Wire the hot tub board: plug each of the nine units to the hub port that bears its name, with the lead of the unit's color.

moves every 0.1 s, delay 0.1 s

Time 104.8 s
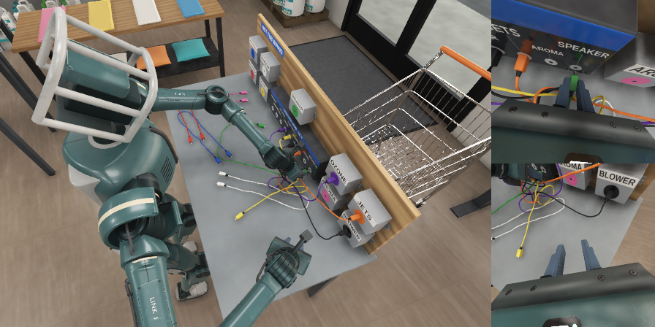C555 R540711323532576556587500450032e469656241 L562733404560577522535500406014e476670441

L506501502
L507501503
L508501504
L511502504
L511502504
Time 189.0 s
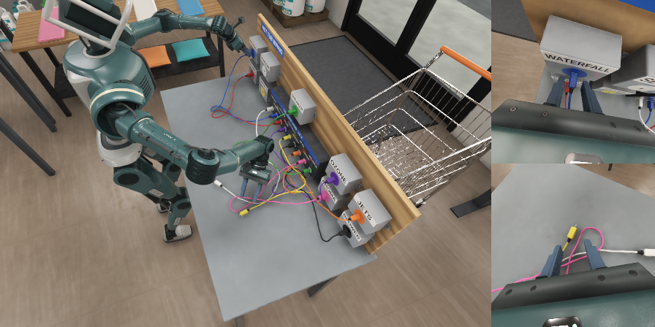C555 R505736375475576441408500539042e472658360 L506700560560577522535500406032e404668579

L447487496
L440491500
L436495505501502499500
L437498509502506496500
L440500513502510492500
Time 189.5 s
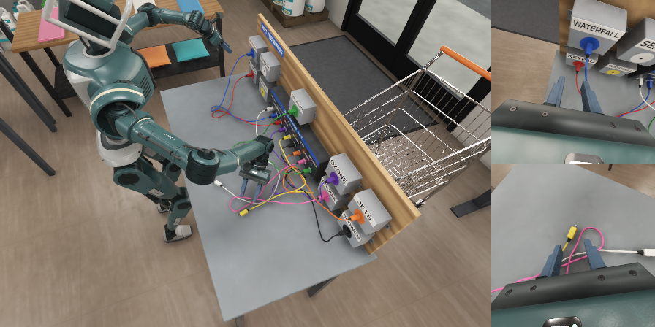C555 R505736375475577441408500539042e472658360 L481694559561576522534500406032e384666586

L444502515503514489500
L448503516503517487500
L450504516502518486500e413452470
L458503515501515487500
L469502513500511489500
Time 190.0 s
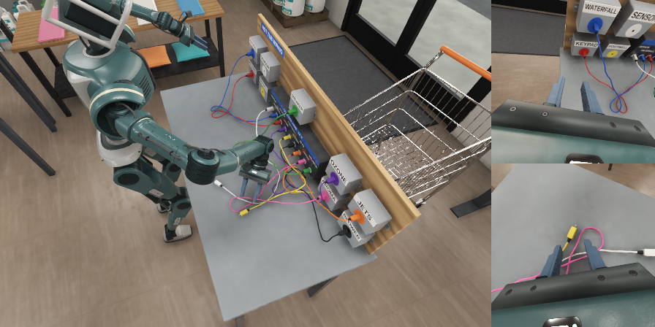C555 R505736375475577441408500539042e472658360 L450696568580560506507500400032e332644579

L480502509500508493500
L484502508500506495500
L484502508500505495500
L485501508500505495500
L488501506500505496500
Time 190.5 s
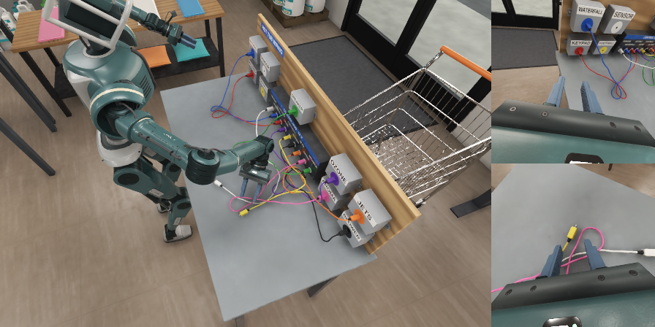C555 R505736375475577441408500539042e472658360 L439697573587550495494500400032e330626572

L492501503
L496501501499501499500
hold
hold
R498501494501507502486
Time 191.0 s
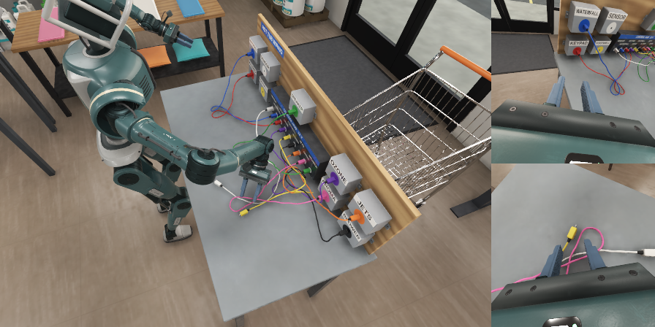C555 R505736375475577441408500539042e472658360 L436697574588547492491500400032e332621571

R496502487502514503500
R495505480503520504500
R494507479503522505500
R493509481503521505500
R494510487503517503500
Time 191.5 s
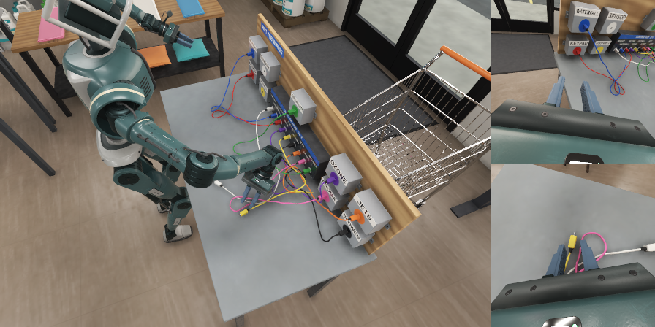C555 R503738367455576454423493564028e471661358 L436697574588547492491500400032e332621571

R496513493502510502500
R499514498
R500513501
R500510500500500500472
R500506500
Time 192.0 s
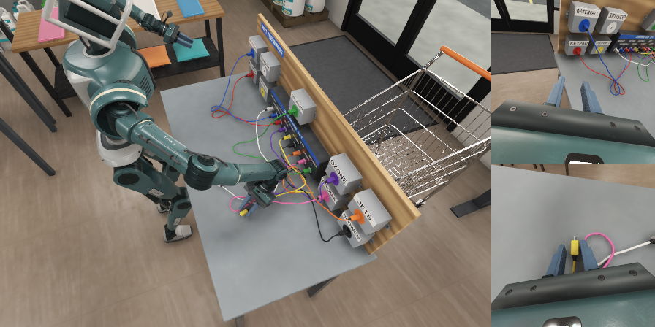C555 R501744364447576462432489573028e471664359 L436697574588547492491500400032e332621571

hold
hold
R500499500500499499500
R500494500500498499500
R500485501500496499500
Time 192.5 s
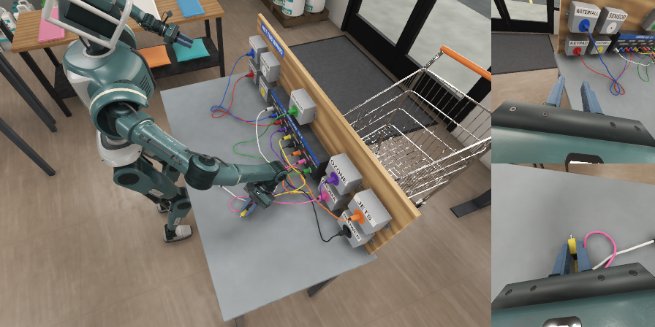C555 R501745364448576462431490572014e471664359 L436697574588547492491500400032e332621571

R500469506500489498500
R500455512500482497500e492475486
R499448522501475496500
R498448533503471495500 L500500500
R498455546505469494500
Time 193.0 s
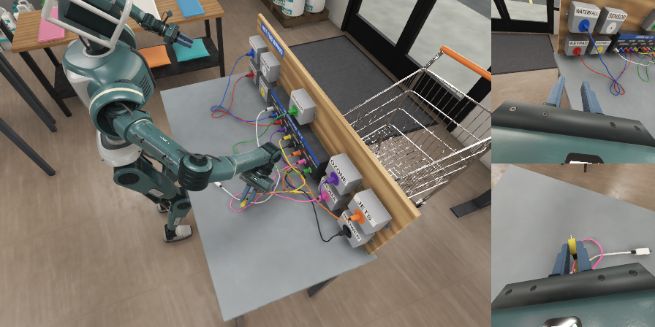C555 R501728369462579451416493553014e468655353 L436697574588547492491500400032e332621572

R498463554507469494500
R498472561508469495500
R497479566508469496500e516487522
R497486568507468497500
R498491569506468497500
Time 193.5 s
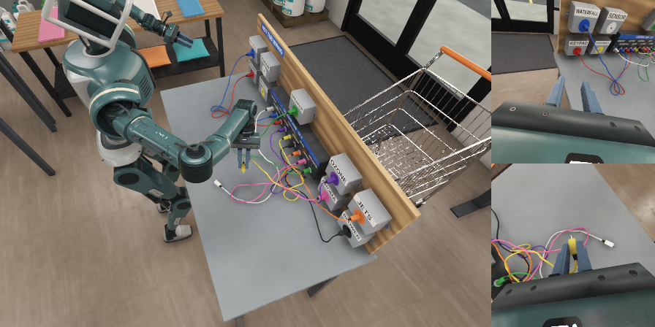C555 R500709401503587451400500494014e473647361 L436697574588547492491500400032e332621571

R498496570505468497500
R498499570503469497500
R498501570500469496500e519494551
R498503570499469494500
R499505570498469492500
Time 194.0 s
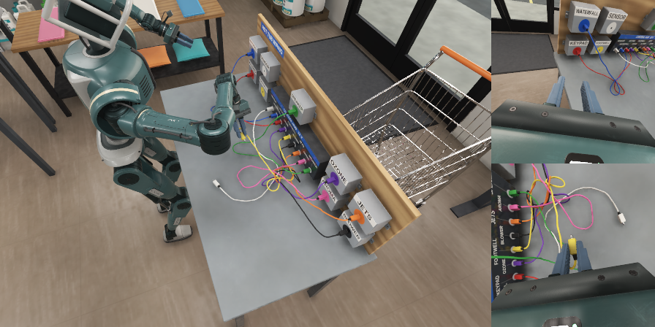C555 R499708437532588465419506441014e483644386 L436697574588547492491500400032e332621571

R499507569498469491500
R500509570498468490500
R500510569499468490500e500502548
R501512569501468492500e498504540
R502512566503470493500e496504534
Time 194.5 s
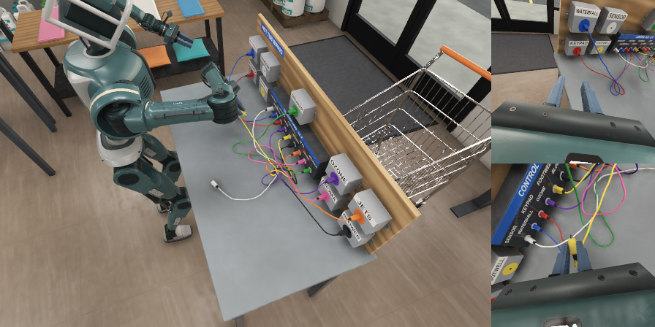C555 R500712473560579489466512407014e485646412 L436697574588547492491500400032e332621571

R504512558503475495500e496508527
R505510548503482497500e496509522
R505508532502490500500
R504505518
R502501507501499500500
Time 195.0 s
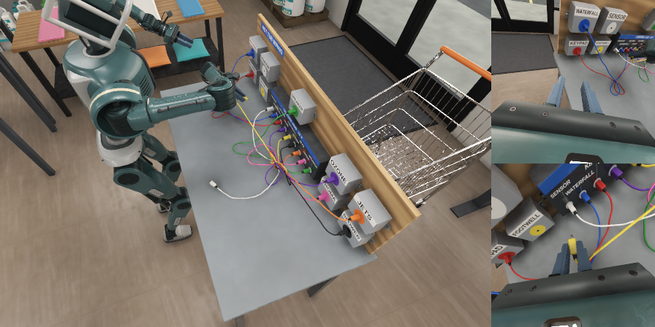C555 R502718497565575512499516401014e484649422 L436697574588547492491500400032e332621571

R500500503501500500500
R500500500
hold
R500500500
R500501504501499500500
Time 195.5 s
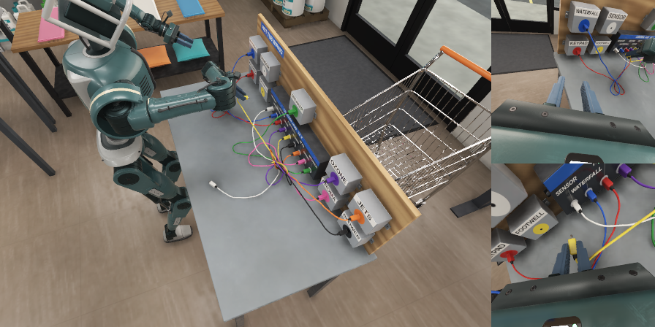C555 R502718499564575513500517401014e483650424 L436697574588547492491500400032e332621571

R500503510501497500500
R504507522501493501500
R509512534502488501500
R517518542503484501500
R523523543503482501500
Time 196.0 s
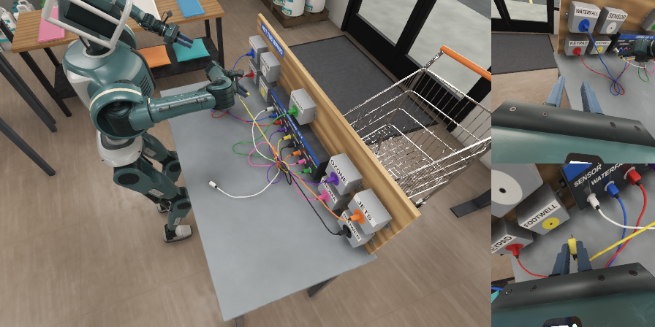C555 R506723512561575525516518403014e482654429 L436697574588547492491500400032e332621571

R525524536503484500500e494517514
R523523527502488500500
R515516516
R508508509
R502504505502500501500
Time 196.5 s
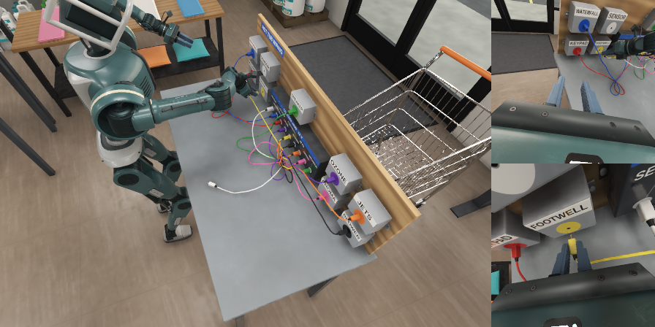C555 R517732523556575536533519408014e479662435 L436697574588547492491500400032e332621571

hold
hold
hold
R501500502501500500500
R505499503501499500500
R506499503
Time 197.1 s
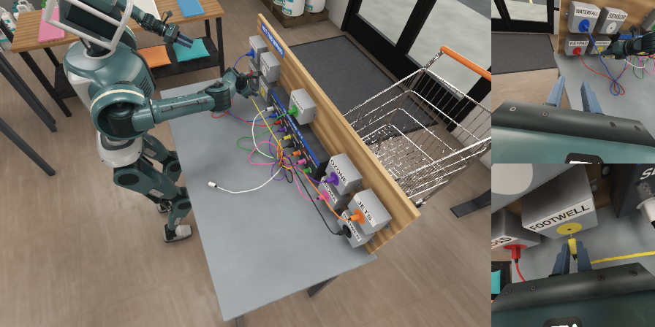C555 R518733523556574537534520408014e479662435 L436697574588547492491500400032e332621571

R505500503
R504501503
R505501504
R506501504
R508501504
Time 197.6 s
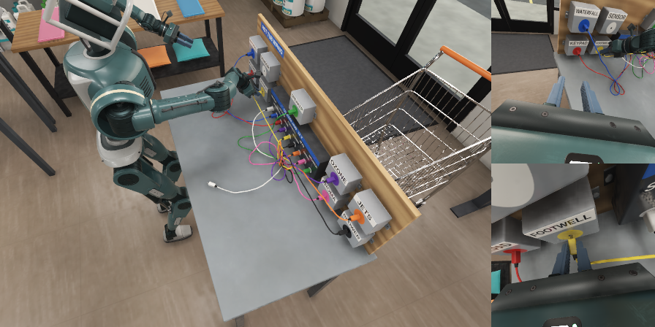C555 R520732525555575538535520408014e478663436 L436697574588547492491500400032e332621571

R509502504
R510503504
hold
hold
hold
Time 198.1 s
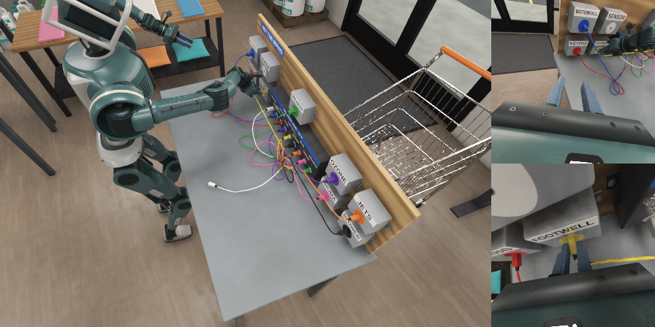C555 R522732525555575537535520408014e478664437 L436697574588547492491500400032e332621571

hold
L501501503501499500500
L500500507502498500500
L500499510502497500500
L499499514502495500500
L498499515503494499500
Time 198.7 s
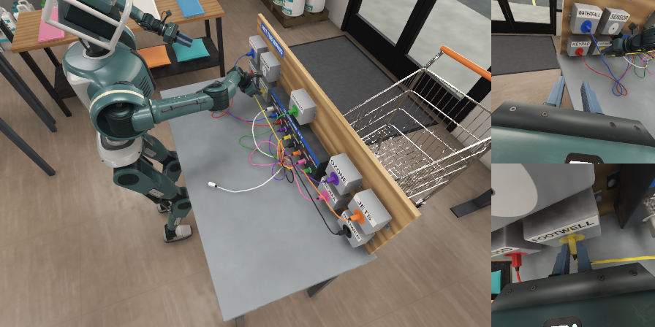C555 R522732525555575537535520408014e478664437 L435696576588547496494502400032e329623570

L497499516503494500500
L496500516503494501500
L496501515503494501500
L496502512502495501500
L497503509500496501500
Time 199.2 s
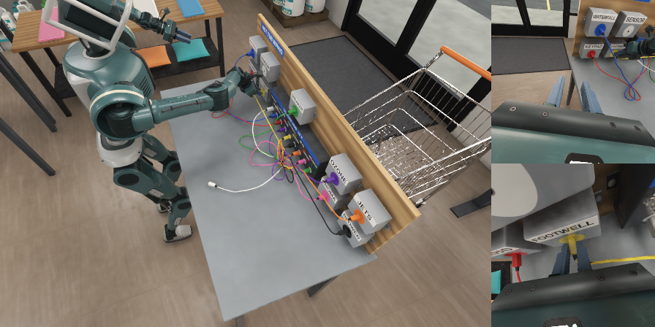C555 R522732525555575537534520408014e478664437 L433695583588547508505508400032e321632568

L498505505499498502500e489522497
L500505500e488526497
L502504495498502501500e489527497
L504504492497503501500e494525499
L505504489497505501500e494524499
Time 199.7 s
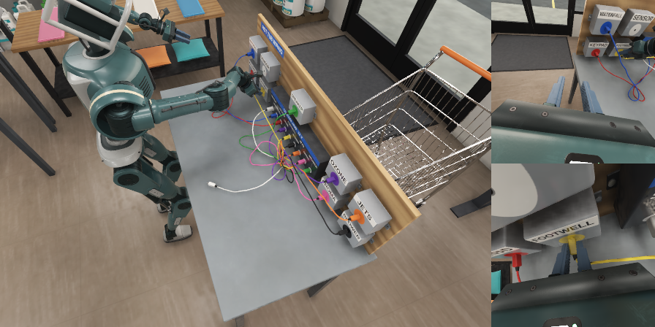C555 R522732525555575537534520408014e478664437 L432697583587549508506506400032e316644567

L506503488497506500500e497522500
L507501487497507499500e497520500
L507500487497507499500e500517501
L506499488498506499500e500513501
L505500491498504499500e500511499
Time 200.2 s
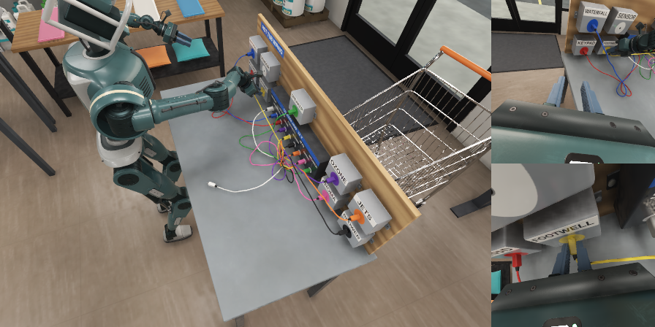C555 R522732525555575537534520408014e478664437 L434697577588548497496501400032e315652567

L504500494499503500500
hold
L502500500500501500500
hold
hold
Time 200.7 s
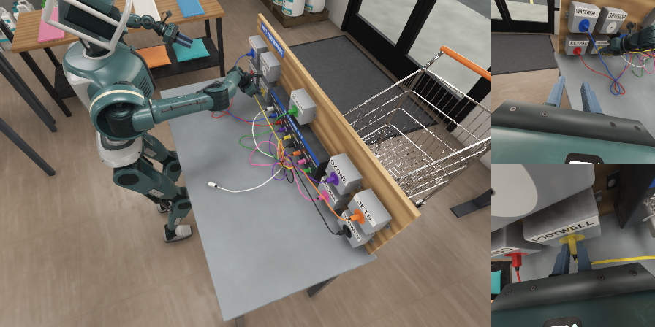C555 R522732525555575537534520408014e478664437 L436696574588547492491500400032e315655567

hold
hold
L502502502
L502503503
hold
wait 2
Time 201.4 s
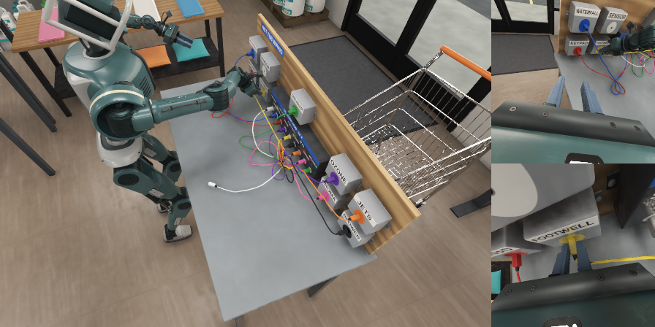C555 R522732525555575537534520408014e478664437 L436697574588547492491500400032e315656567

R504501501
R501501500501500500512
R500500500
hold
L500500500
R500500498500501500504
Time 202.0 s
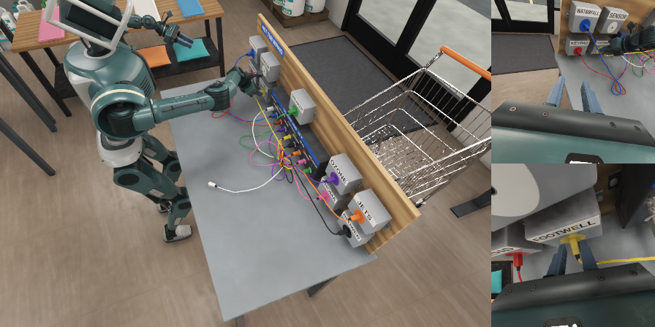C555 R522732526555575538535521409026e478663436 L436697575588547492491500400032e315656567

R497496496
R492489493500498499500
R483480484499493499500
R475473474499486499500e517470460
R471471462498479499500
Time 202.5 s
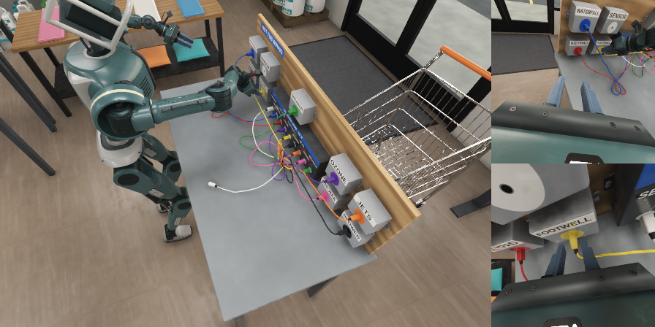C555 R518728522554574540538520410030e481659431 L436697575588547492491500400032e315656567

R470474451498473499500
R473479443498470498500e506470426
R477485440498469498500e497468428
R480489442497470498500
R482493444497472499500
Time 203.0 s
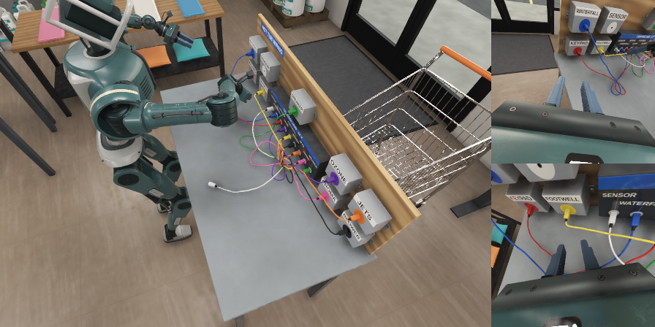C555 R503716494530575559578516440030e484640391 L436697574588547492491500400032e315656567

R486495451498475499500e483465462
R491496460499480499500e485478469
R494497467500484498500e488502464
R494499469500486499500e489525456
R492500464499484499500e485537451
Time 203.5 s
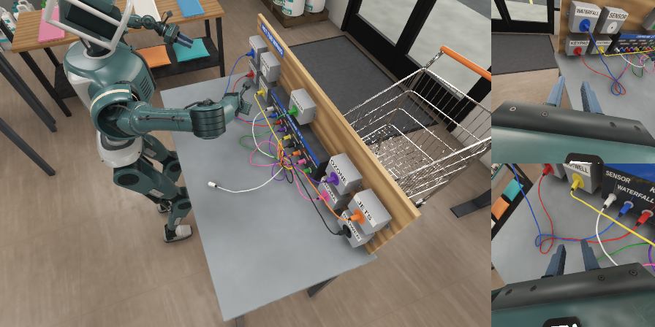C555 R497713472510575565595512471030e476636371 L436697575588547492491500400032e315656567

R491500455499479498500e477545447
R490501446500474498500e470541448
R489502439500471497500
R488504436500469497500
R488507433500468497500
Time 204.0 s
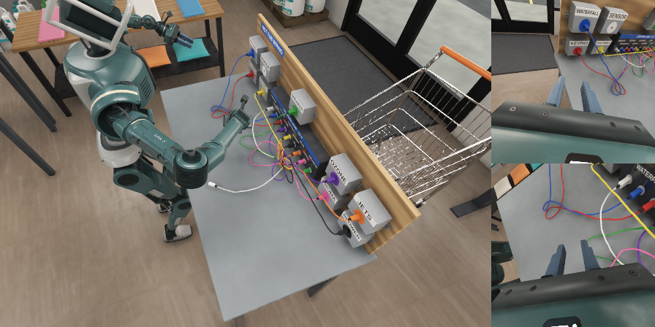C555 R491713446485576563599509512030e462652347 L436697574588547492491500400032e315656567

R488509432501467497500
R488513433501467497500
R488516435501468497500
R487522437501468498500
R487528441501468498500e498501498
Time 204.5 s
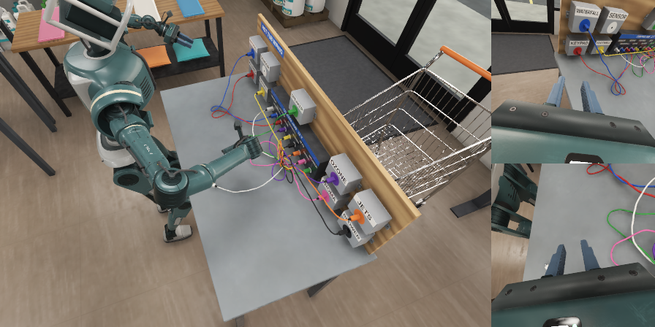C555 R484719412457576549577503563030e452656340 L436697574588547492491500400032e315656567

R487533451500471498500
R487535463500475498500
R489531478500482499500
R493521490500489499500
R497510497
